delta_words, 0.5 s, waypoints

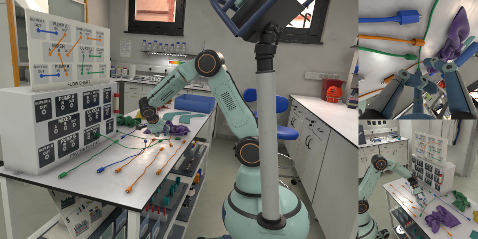R -66 414 1209, 25 73 64, 26 -68 69, 31, tips 0 28 102, 18 10 146, -18 10 146. Base. Camera 455, 2 25 97, 100 -8 0

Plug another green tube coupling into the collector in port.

R left 8 down 35 near 8 tipnear 1 cw 3 close 1t500500501i500500500m500500500
